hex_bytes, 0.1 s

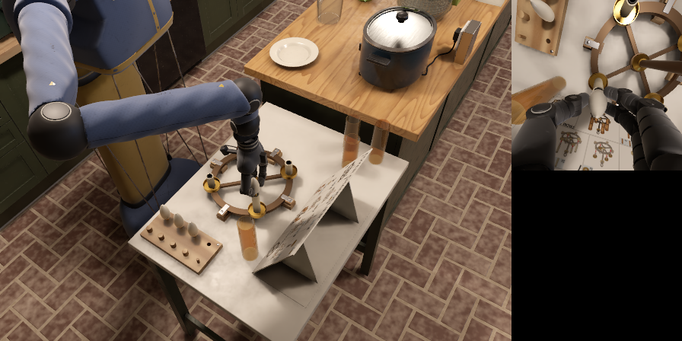R -78 1088 852, 2 100 -3, 33 2 94, 21, tips 0 -23 176, 15 21 178, -15 21 178. Base. Camera 1255, -5 77 64, 100 7 0

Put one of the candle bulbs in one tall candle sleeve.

80180580180E812A4AF4B800800800800800800800800800800800800
